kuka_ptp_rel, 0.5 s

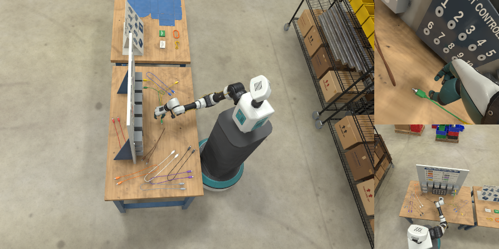R joints 11 24 98 11 -70 21, 503 -395 58, 2 -2 -100, 96 -29 3, 16, tips 15 25 124, 15 69 126, 6 43 74, -10 40 66, -22 39 59. Torso joints 359. Base. Camera 972 517 1968, -30 -35 -88, -88 45 12

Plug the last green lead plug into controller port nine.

PTP_REL {A1 -7.22, A2 16.90, A3 -2.28, A4 36.95, A5 17.51, A6 5.41}
GRIP(16.1)
